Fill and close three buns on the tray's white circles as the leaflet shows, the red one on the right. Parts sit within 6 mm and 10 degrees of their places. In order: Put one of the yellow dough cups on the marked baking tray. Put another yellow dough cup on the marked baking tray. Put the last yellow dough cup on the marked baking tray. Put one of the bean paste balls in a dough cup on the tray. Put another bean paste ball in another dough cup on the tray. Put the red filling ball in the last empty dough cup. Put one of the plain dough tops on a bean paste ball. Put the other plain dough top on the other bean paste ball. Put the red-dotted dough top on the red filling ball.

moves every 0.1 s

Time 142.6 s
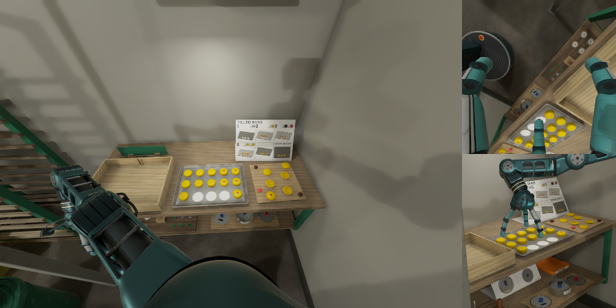C546 R374655306500600500482500598148t500416653i573542653m427542653e426587287 E489545

hold
R499500501501499501500t500506500i495497500m505497500
R498500503501497502500t500512500i490494500m510494500
R497500506502494503500t500511500i490494500m510494500
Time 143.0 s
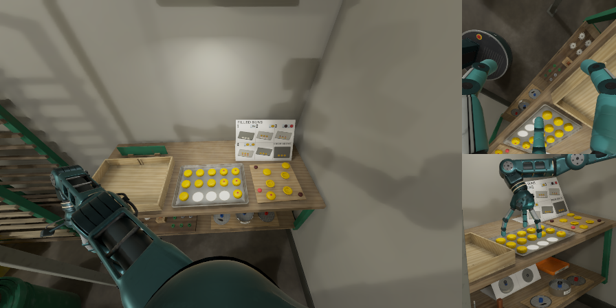C546 R374655307498600501479499598134t500425653i565538653m435538653e426587287 E489545

R495499510504491505500t500509500i491495500m509495500
R494500512505489507500t500506500i491495500m509495500
R492500514506487508500t500505500i491495500m509495500
R493500515507486507500t500505500i491495500m509495500
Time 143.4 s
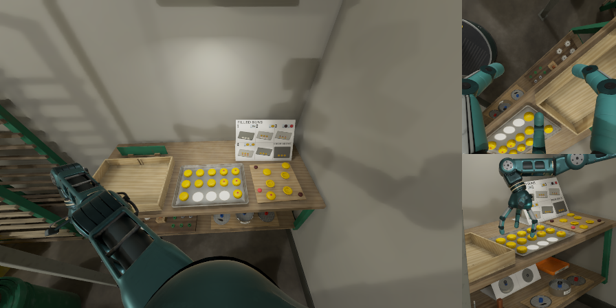C546 R371655313487599508462488592112t500433653i554531653m446531653e426587288 E489545

R493499516508486507500t500507500i491495500m509495500
R493501516508486507500t500508500i491495500m509495500
R493501515509485506500t500508500i490494500m510494500
R494500515510485505500t500508500i496498500m504498500
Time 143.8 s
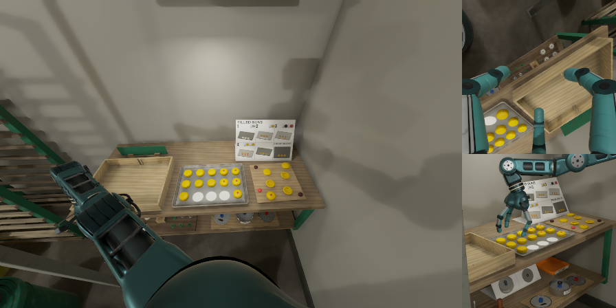C546 R367655320475595516445472579089t500443653i544525653m456525653e427589288 E489545

R495500515510486505500t500508500i496498500m504498500
R496500516510486504500t500508500i497498500m503498500
R497501516510485503500t500498500i498499500m502499500
R497500516511485502500t500507499i487493498m513493498
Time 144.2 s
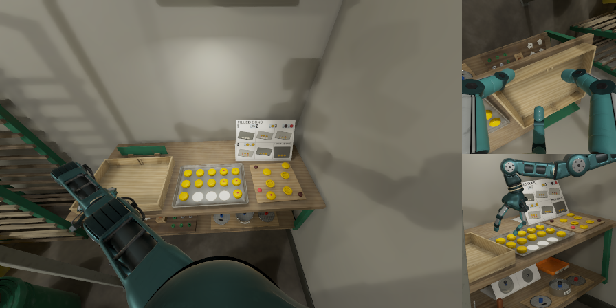C546 R366655327465591523431458560081t500448653i541524653m459524653e428594287 E489545

R498500515511486501500t500503500i499499500m501499500
R499500514511486501500t500508499i493496499m507496499
R501500514511485499500t500501500i505503500m495503500
R502501514510485498500
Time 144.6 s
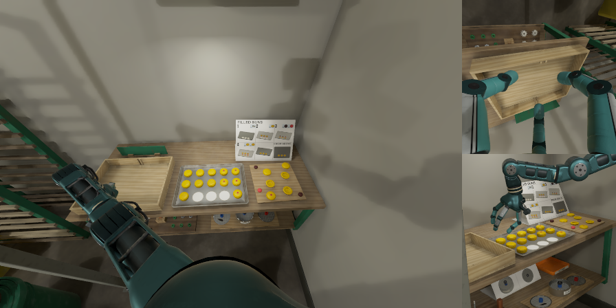C546 R365655334459587529420451535070t500455652i536521652m463521652e429598286 E489545

R503500514510486497500
R505500513510486496500
R506500512510485494500
R507500510509485493500
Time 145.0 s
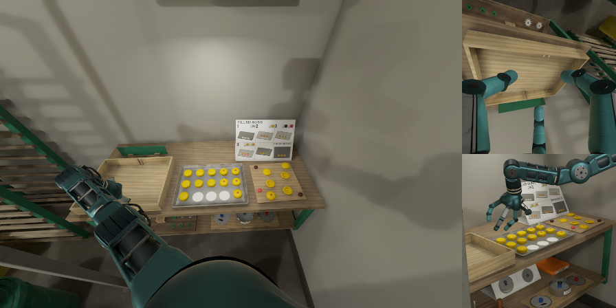C546 R368655339459585531412454509075t500454652i540523652m460523652e430601285 E489545

R508501509507486493500
R510501508506486492500
R512500508506485491500
R513500506505485490500
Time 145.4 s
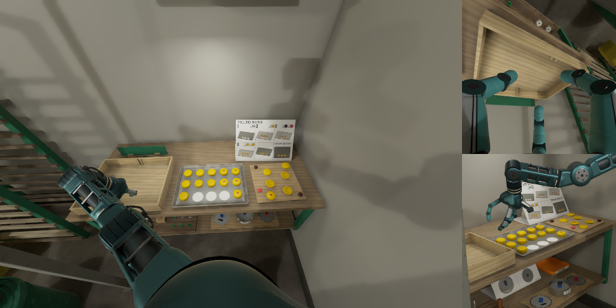C546 R373655343463588530407466485075t500454652i540523652m460523652e431603285 E489545

R513501505504486489500
R514501504502486489500
R515501502501486490500
R516501501500486490500
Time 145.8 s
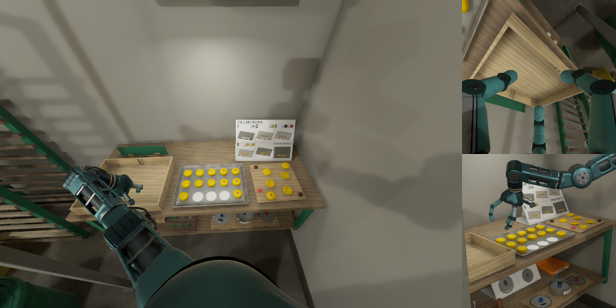C546 R379656344471592525409481464075t500454652i540523652m460523652e433606285 E489545

R517501500500485489500
R517501500499485489500
R517501499498486489500
R518501498497486490500
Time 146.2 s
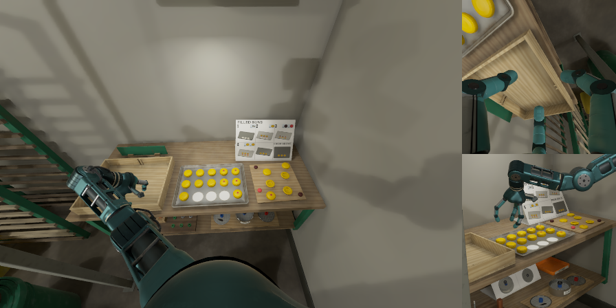C546 R387657343482597517417494444075t500454652i540523652m460523652e435609285 E489545

R519502496496486490500
R519502496495486490500
R519502495494486491500
R520502494494485491500
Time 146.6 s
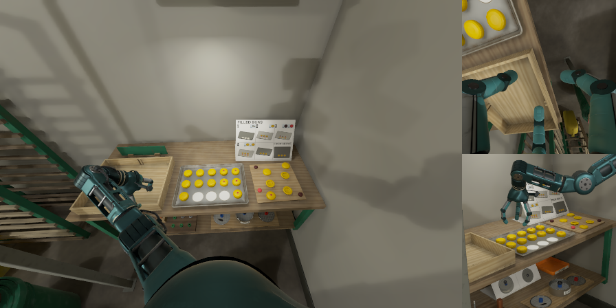C546 R396657341493600506431500428075t500454652i540523652m460523652e438613285 E489545

R520502493494485492500
R522503491495485494500
R525503489498484497500
R527504487499482499500
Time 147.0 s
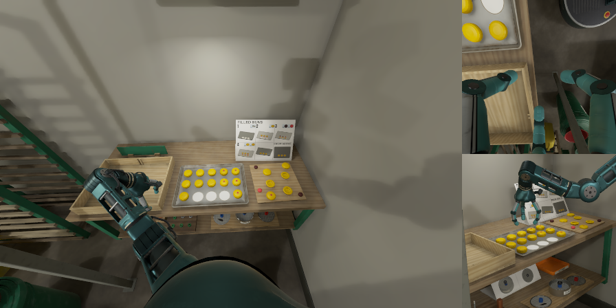C546 R406659336499600500450500413075t500454652i540523652m460523652e444621282 E489545

R528504486500482499500
R529504485500482499500
R529505484500482500500
R527505484500483500500
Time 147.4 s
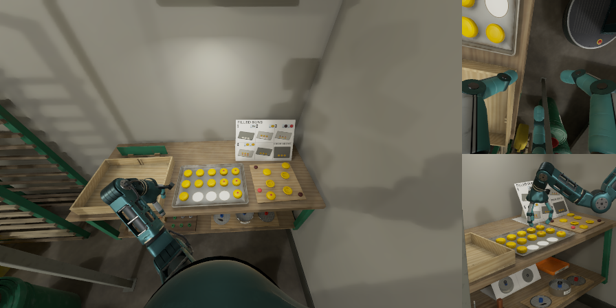C546 R418661329500600501476501403075t500454652i540523652m460523652e456634275 E489545

R525505485499484500500
R521505487499487499500
R515504489500490499500
R509502493500494500500
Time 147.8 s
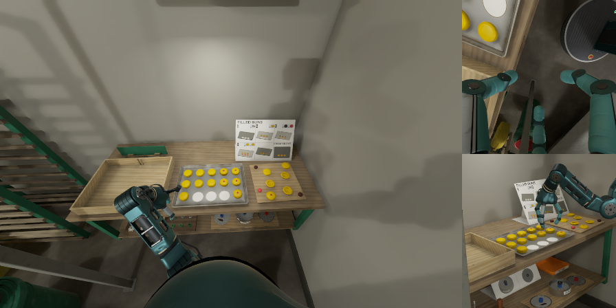C546 R426662324500600500493500400075t500454652i540523652m460523652e465641269 E489545

hold
hold
hold
B500500498
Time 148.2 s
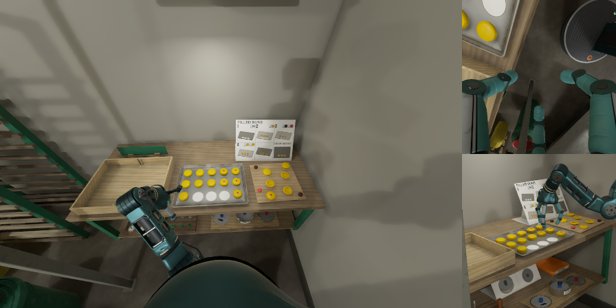C546 R427662324500600500495500400075t500454652i540523652m460523652e466641268 E489545

B500500493
B500500485
B500500477
R501500501 B500500470
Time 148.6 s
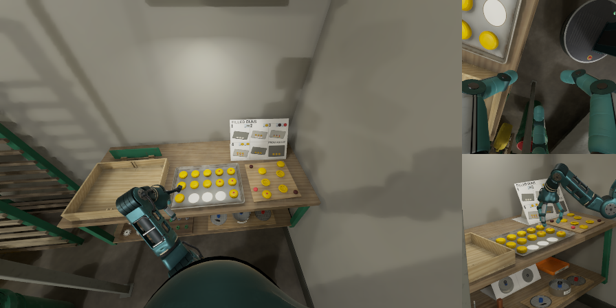C546 R427662324500600500495500400075t500454652i540523652m460523652e465641268 E489545

B500500464
B500500458
B500500451
B500500445
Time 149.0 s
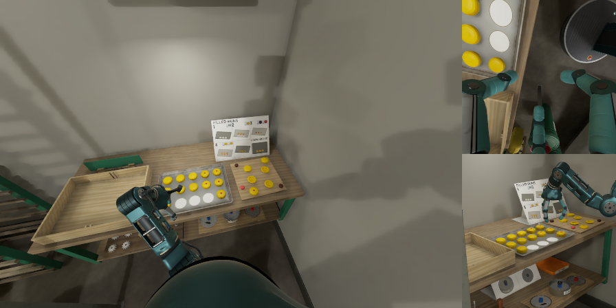C546 R427662324500600500495500400075t500454652i540523652m460523652e466641268 E489545

B500500440
B500500436
R501500500 B500500431
B500500427
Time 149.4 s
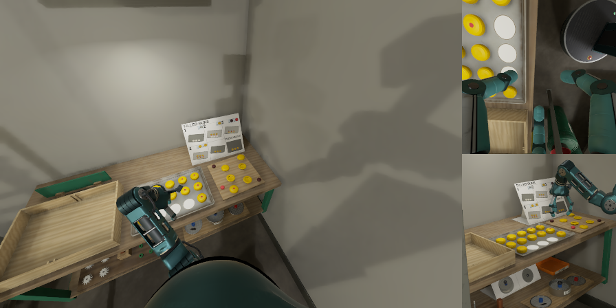C546 R427662324500600500495500400075t500454652i540523652m460523652e465641267 E489545

B500500424
B500500421
B500500419
R500500501 B500500417
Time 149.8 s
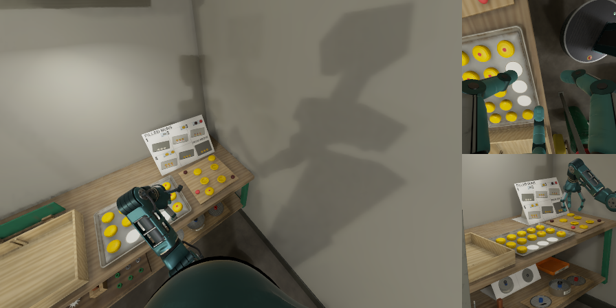C546 R427662324500600500495500400075t500454652i540523652m460523652e465641267 E489545

B500500416
B500500416
B500500416
B500500417
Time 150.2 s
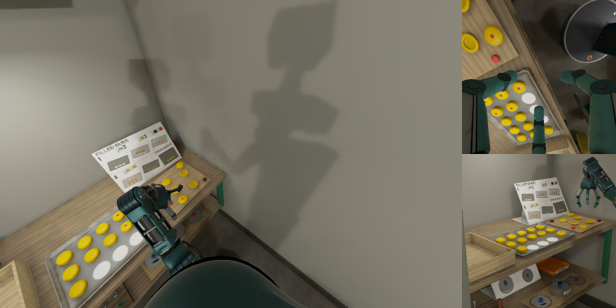C546 R427662324500600500495500400075t500454652i540523652m460523652e464641268 E489545

B500500419
B500500422
B500500425
B500500428
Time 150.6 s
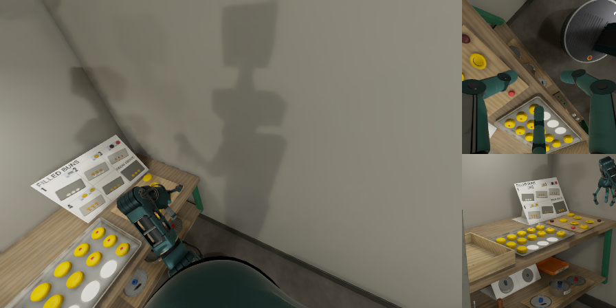C546 R427662324500600500495500400075t500454652i540523652m460523652e465641268 E489545

B500500433
R500500499 B500500437
B500500443
B500500448
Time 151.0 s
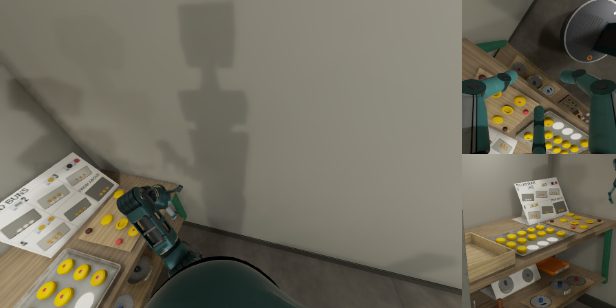C546 R427662324500600500495500400075t500454652i540523652m460523652e465641268 E489545

B500500454
B500500460
B500500467
B500500474
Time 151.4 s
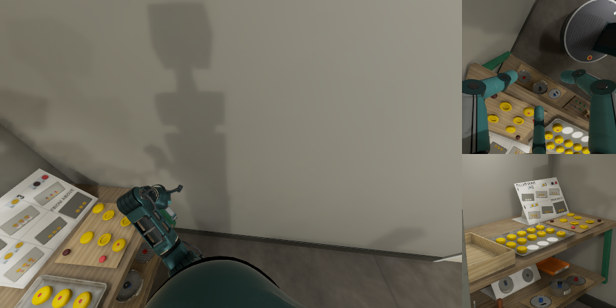C546 R427662324500600500495500400075t500454652i540523652m460523652e465641268 E489545

R499500499 B500500481
B500500488
hold
B504500506
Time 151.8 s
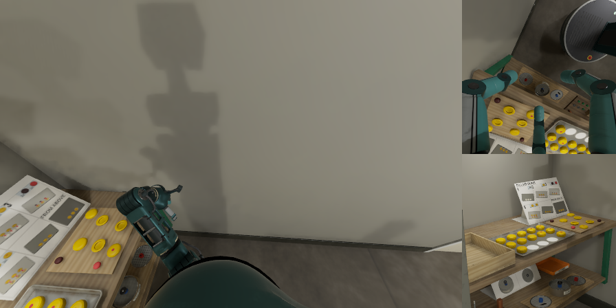C546 R427662324500600500495500400075t500454652i540523652m460523652e466641268 E489545

B511500517
B519501530
R498501502 B527501541
B534501550
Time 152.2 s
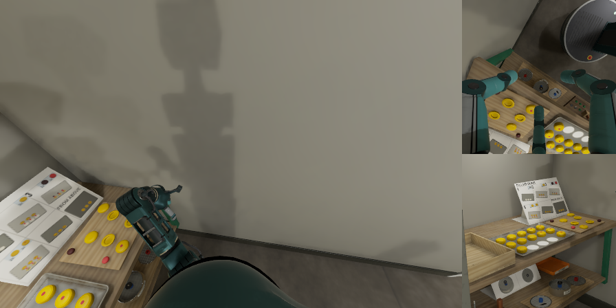C546 R426662324500600500495500400075t500454652i540523652m460523652e465641269 E489545

B540502558
B545503567
R499500500500499500500 B548503571
B550503574
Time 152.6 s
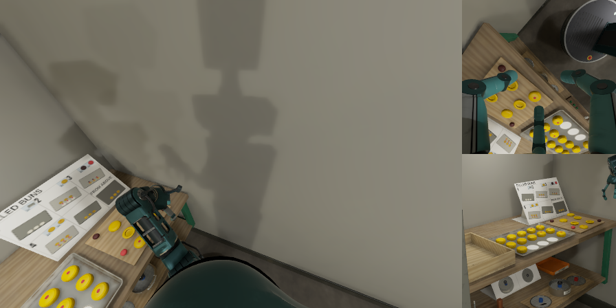C546 R426662323500600500496500400075t500454652i540523652m460523652e467641267 E489545

R499501500 B552504576
B552504577
B551504575
R499500500 B548503570
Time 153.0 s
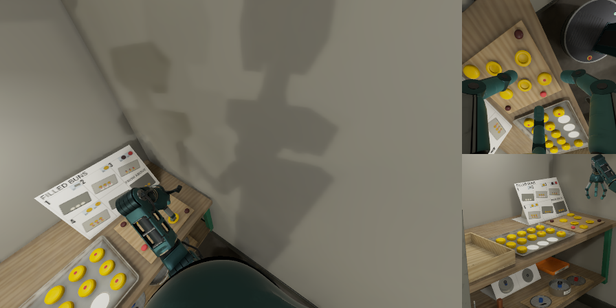C546 R426662323500600500496500400075t500454652i540523652m460523652e466641268 E489545

B545503565
B540503559
B534502550
B528501538
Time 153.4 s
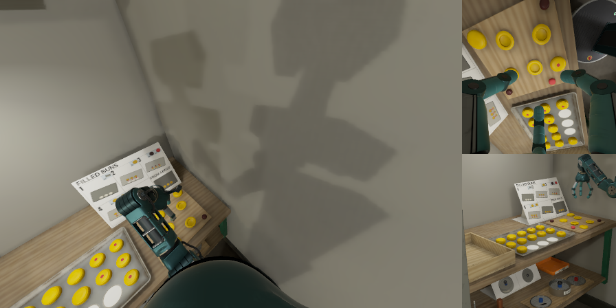C546 R426663323500600500496500400075t500454652i540523652m460523652e467641267 E489545

R501499499 B520501528
B512501518
B505501508
R502499498500501500500
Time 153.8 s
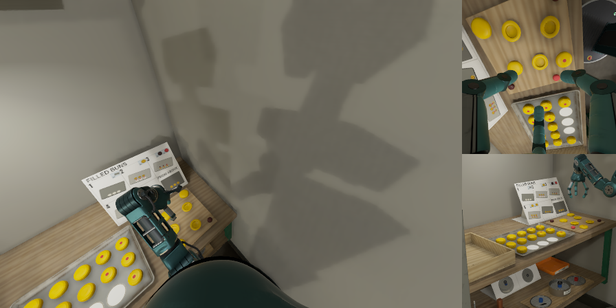C546 R427663323500600500495500400075t500454652i540523652m460523652e466641268 E489545

hold
hold
hold
B500500500
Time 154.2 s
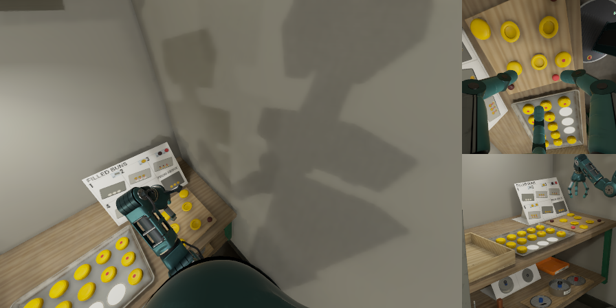C546 R427662324500600500495500400075t500454652i540523652m460523652e466641268 E489545

E509500
E532500
E564500
E597500
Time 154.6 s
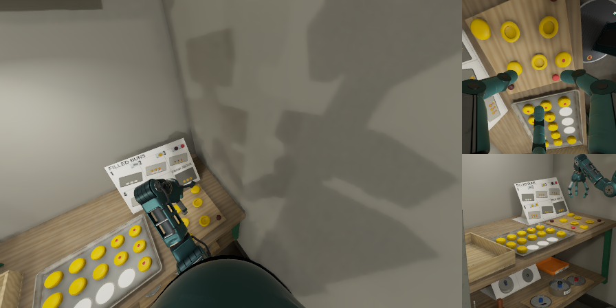C546 R443662334500600500478500402075t500454652i540523652m460523652e473641273 E498545

E623500
E637500
E637500
E623500
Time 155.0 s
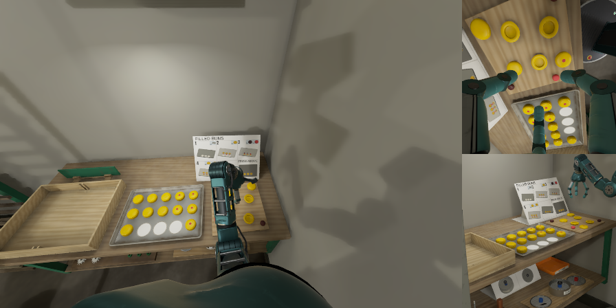C546 R509662346500600500429500430075t500454652i540523652m460523652e501641279 E532545

E597500
E561500
hold
hold
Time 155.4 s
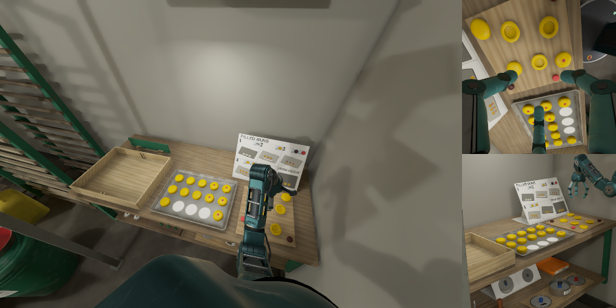C546 R540662339500600500413500452075t500454652i540523652m460523652e514641276 E547545

hold
hold
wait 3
R500503500
R500508500e500508500
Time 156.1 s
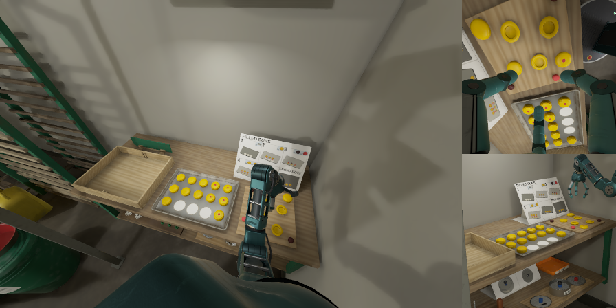C546 R541663338500600500412500452075t500454652i540523652m460523652e514641276 E547545

R500515500e500516501
R500520500e500521500
R500524500e500522498
R500525500e500522498
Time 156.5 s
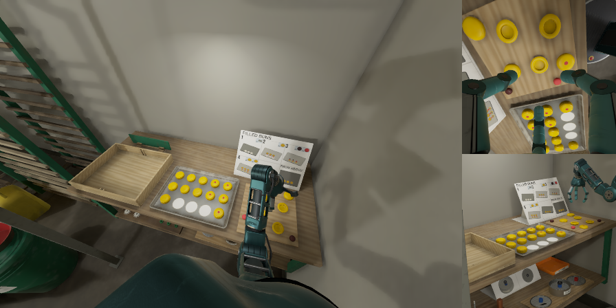C546 R541664338500600500412500452075t500454652i540523652m460523652e514642276 E547545

R500524500e500521499
R500521500e500521499
R500520500e500521500
R500520500e500521500
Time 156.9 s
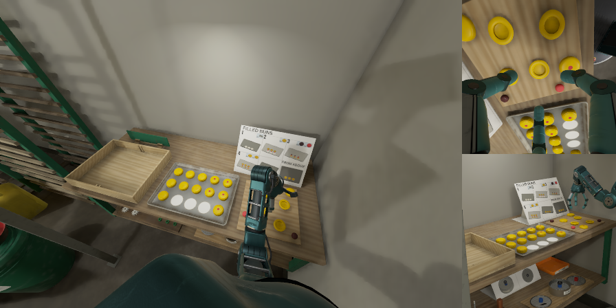C546 R541664338500600500412500452075t500454652i540523652m460523652e514642275 E547545

R500519500e500520500
R500519500e500520500
R500519500e500520500
R500519500e500520500
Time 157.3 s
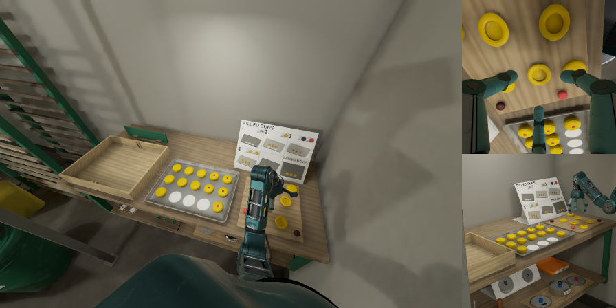C546 R541664338500600500412500452075t500454652i540523652m460523652e514643275 E547545

R500519500e500520500
R500519500e500520501
R500515500e501519503
R500508500e501512503
